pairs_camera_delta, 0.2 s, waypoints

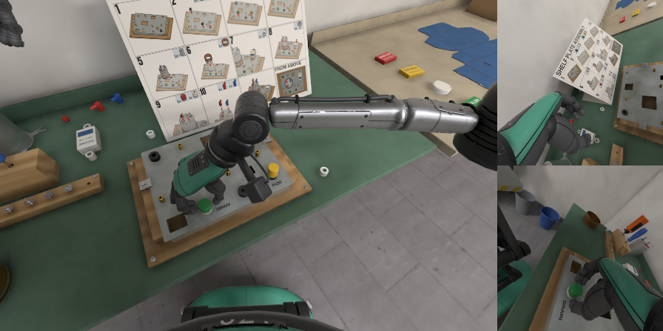R -92 77 431, 1 57 82, -97 21 -14, 35, tips 15 22 125, 24 72 126, 7 72 125, -10 40 65, -21 39 59. L -338 -159 272, -2 59 81, -31 76 -57, 35, tips 15 -22 125, 24 -72 126, 7 -72 126, -10 -41 66, -21 -39 60. Base. Head -2 47. Camera 471, 1 -57 -82

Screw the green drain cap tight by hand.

R: position x=-1 y=+0 z=+0 rotation rx=-0.4 ry=-14.9 rz=-21.3 grip=-1 thumb thumb_x=+0 thumb_y=+0 thumb_z=+0 index index_x=+0 index_y=+0 index_z=+0 middle middle_x=+0 middle_y=+1 middle_z=+0 ring ring_x=+0 ring_y=+0 ring_z=+1 little little_x=+0 little_y=+0 little_z=+0 | L: position x=+0 y=+0 z=+0 grip=-1 thumb thumb_x=+0 thumb_y=+0 thumb_z=+0 index index_x=+0 index_y=+0 index_z=+0 middle middle_x=+0 middle_y=+0 middle_z=+0 little little_x=+0 little_y=+0 little_z=+0 | base forward=+0 left=+0 turn_left=+0.0
